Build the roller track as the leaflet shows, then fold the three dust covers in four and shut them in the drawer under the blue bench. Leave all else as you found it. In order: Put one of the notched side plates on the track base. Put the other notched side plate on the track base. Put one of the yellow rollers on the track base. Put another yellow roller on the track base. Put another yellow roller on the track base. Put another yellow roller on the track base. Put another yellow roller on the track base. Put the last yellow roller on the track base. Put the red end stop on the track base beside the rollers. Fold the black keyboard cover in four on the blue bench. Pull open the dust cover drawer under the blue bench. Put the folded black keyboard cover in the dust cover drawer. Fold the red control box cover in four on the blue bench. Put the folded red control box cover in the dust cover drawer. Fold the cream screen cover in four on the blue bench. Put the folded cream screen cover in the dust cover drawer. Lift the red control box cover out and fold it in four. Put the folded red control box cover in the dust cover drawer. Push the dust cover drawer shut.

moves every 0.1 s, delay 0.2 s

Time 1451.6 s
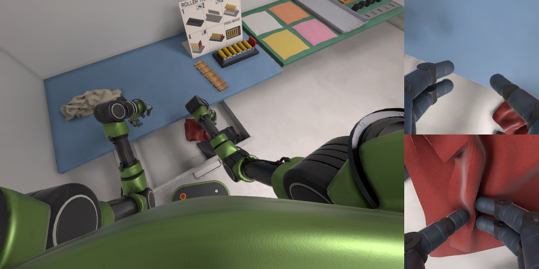C566 R508711355497600503400497497002t500491642i512511644m488510644e537650279 L429662341487597523567491574039t500529646i512473647m488473647e442656244 E491566

Ri500497500
Rt500504499i500496499m500495499
Rt500508497i500493498m500493498
R501501499t500511495i500491496m500490496
Rt500515492i500487494m500486494
R501502499t500518490i500485493m500484492
Rt500520488i500483492m500482491
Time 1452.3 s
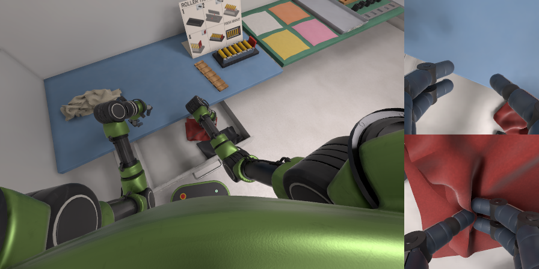C566 R508711355496600503400496497000t500495642i512508644m488508644e537650279 L429662341487597523567491574039t500529646i512473647m488473647e442656244 E491566

Rm500481491
Ri500482491
Rt500520487
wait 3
R501499500
R501496500
R501493500
R501492500
R502492502501498500500
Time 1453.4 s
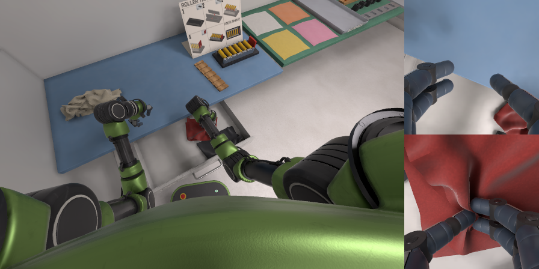C566 R508707357496600503400496497000t500496641i512507644m488507644e537647281 L428659342487597522566491574039t500529646i512473647m488473647e442652246 E491566

R503493503501496499500
R504495506501494499500
R505496507502493498500
R506497508502493498500
R506497508502493498500
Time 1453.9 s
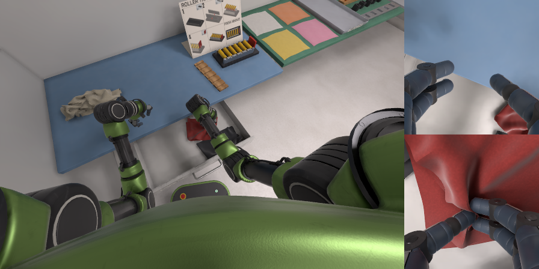C566 R509708356497600503400497493000t500496641i512507644m488507644e537651279 L429662341487597523567491574039t500529646i512473647m488473647e442656244 E491566

R506498508502493499500
R506499508502493499500
R505501509503493500500
R505502509503493500500
R505502509503493500500
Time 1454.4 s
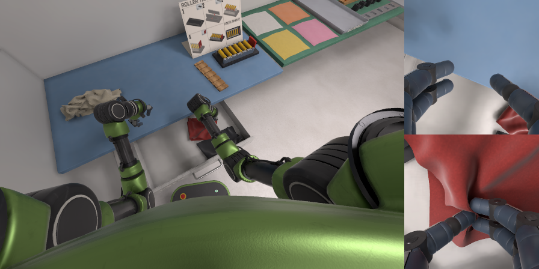C566 R511706367499600506401500484000t500496641i512507644m488507644e537649286 L428661348487597523567491574039t500529646i512473647m488473647e441654251 E491566

R505501508502494500500
R504501505502495500500
R502500503
hold
hold
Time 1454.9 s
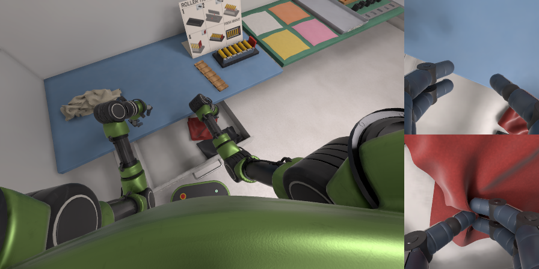C566 R513707370498600508403500476000t500496641i512507644m488507644e538650285 L428661348487597523567491574039t500529646i512473647m488473647e441654251 E491566

hold
R501500499t500518490i500484493m500483492
R501501499t500515491i500487494m500486493
R501502498t500510495i500491496m500490495
R501503498t500498501i500501500m500501500
Rt500490504i500507502m500507502
Rt500488504i500508502m500508502
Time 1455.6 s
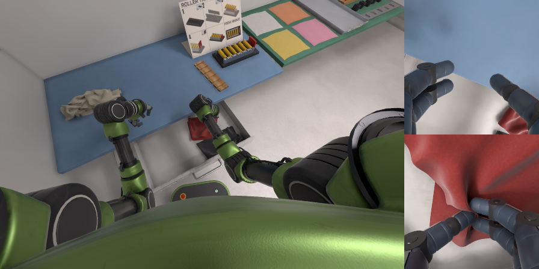C566 R513707370498600509403500475000t500495642i512507644m488507645e538650285 L428661348487597523567491574039t500529646i512473647m488473647e441654251 E491566

Ri500507502
Rt500494501i500505501m500505501
hold
Rm500502500
hold
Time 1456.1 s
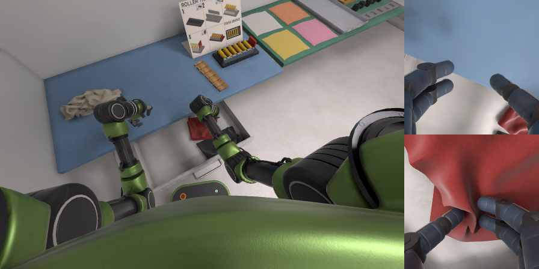C566 R513708370498600509403500475016t500483646i512516647m488515647e538650285 L428661348487597523567491574039t500529646i512473647m488473647e441654251 E491566

Rt500498500i500503500m500503500
hold
Ri500502500
hold
Rt500498500i500502500m500502500
hold
Rt500498500
hold
Rt500497500i500503500m500503500
Rt500498500
Ri500502500
hold
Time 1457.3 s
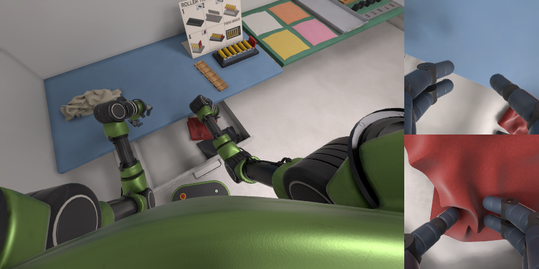C566 R513708370498600509403500475027t500477646i512521647m488521647e538650285 L428661348487597523567491574039t500529646i512473647m488473647e441654251 E491566

Rt500498500i500502500m500502500
hold
Ri500502500
hold
Rt500497500i500503500m500503500
R501499499
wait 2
Rt500498500i500503500m500502500
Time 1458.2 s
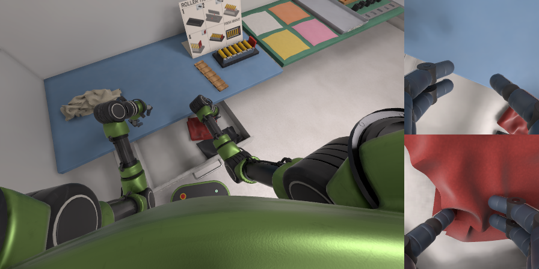C566 R513708370498600509403500475039t500472646i512527647m488527647e538650285 L428661348487597523567491574039t500529646i512473647m488473647e441654251 E491566

Ri500502500
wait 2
Rt500499500i500501500m500501500
R501496499
R501493499
R501489499
R501486498
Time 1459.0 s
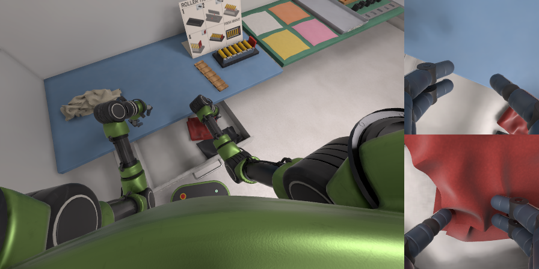C566 R513707370498600509403500475043t500469646i512529647m488529647e539650285 L428661348487597523567491574039t500529646i512473647m488473647e441654251 E491566

R501483497
R501481494500499500500t500499500i500501500m500501500
R501476488500496500500
R500472482500493500500i500502500m500502500
R500468477500491500500i500501500
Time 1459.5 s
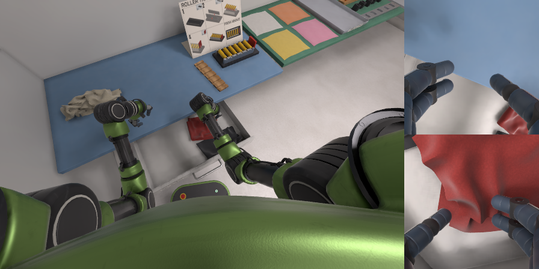C566 R513702369498600509403500475044t500469646i512530647m488530647e539650284 L428661348487597523567491574039t500529646i512473647m488473647e441654251 E491566

R500466474500491500500t500499500i500501500
R500465473500490500500i500501500
R501465473501490500500t500498500m500501500
R501465473501490501500i500501500
R501465473501490501500i500502500m500501500
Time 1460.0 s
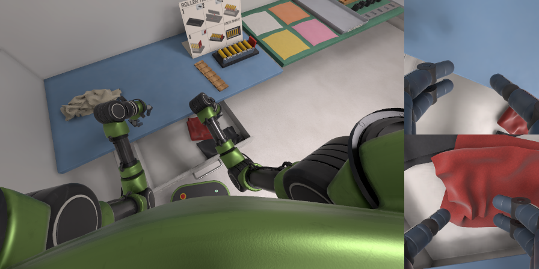C566 R514690353497600509407500463047t500468646i512531647m488531647e542653271 L429662341487597523567491574039t500529646i512473647m488473647e442656244 E491566

R500465473500490500500
R500467474500491500500i500501500
R500475481500493500500
hold
R501494495
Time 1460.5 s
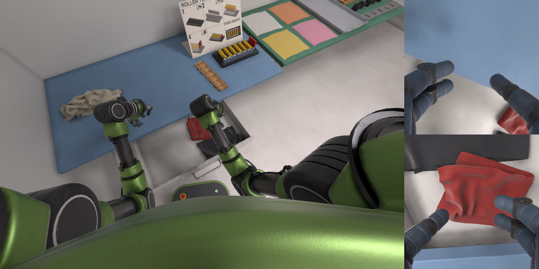C566 R514677343495599510413500451049t500466646i512533647m488532647e545655264 L429662341487597523567491574039t500529646i512473647m488473647e442656244 E491566

hold
hold
hold
L487496505502502502500t500503500i500497500m500497500
L474493511504504504500i500496500
L462491516506506506500t500505500i500494500m500495500
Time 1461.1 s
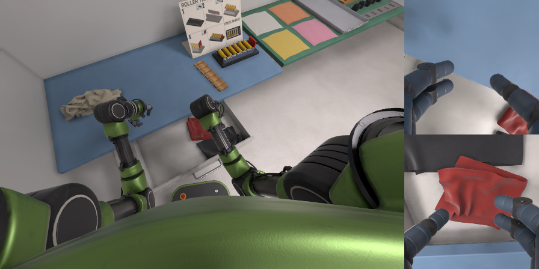C566 R514675342495599510414500449049t500466646i512533647m488532647e546655263 L429662341487597523567491574040t500529646i512473647m488472647e442656244 E491566

L457490518506506507500t500503500i500497500
L455490518506506507500t500505500i500495500m500494500
R500499499 L455490518506506508500t500503500i500497500m500497500
L455490518506506508500t500506500i500494500m500494500
L456489518507506508500t500503500i500497500m500497500
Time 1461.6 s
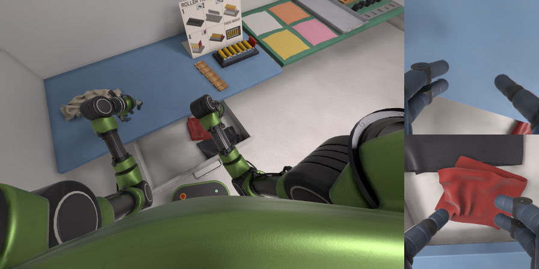C566 R514675342495599509414500449049t500466646i512533647m488532647e546655263 L414659348482594530573492568052t500535646i512466647m488466647e439655250 E491566

L456489518507506507500t500506500i500494500m500494500
L456490518507507507500t500503500i500496500m500496500
L455490519506507507500t500506500i500493500m500493500
L455490518506506508500t500504500i500496500m500496500
L455489518506506508500t500506500i500494500m500494500
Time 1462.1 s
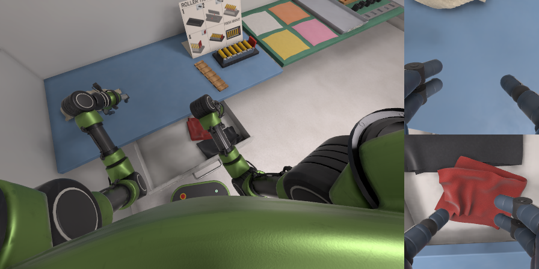C566 R514675342495599510414500449049t500466646i512533647m488532647e546655263 L396655355476589540579493561065t500541646i512460647m488460647e433653257 E491566

L456489518507506508500
L456489518507506507500t500506500i500494500m500494500
L456489518507506507500m500496499
L455489518506506507500t500506499i500494499m500494499
L458490518506506507500t500504500
